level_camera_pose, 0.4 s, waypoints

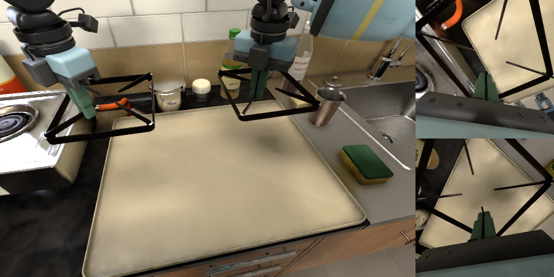R 111 249 392, 1 100 -1, 86 -1 -50, 3. L -238 239 316, 0 100 0, 86 0 -51, 3. Base. Head -12 45. Camera 1233, 0 71 71, 100 0 0
R528562348501600499586499450003 L441560329500600500586500449003 B500500500 E500500

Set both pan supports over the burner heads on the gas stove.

R527562348501600500586499450000 L440560329500600501586500449000 B500522499 E501500
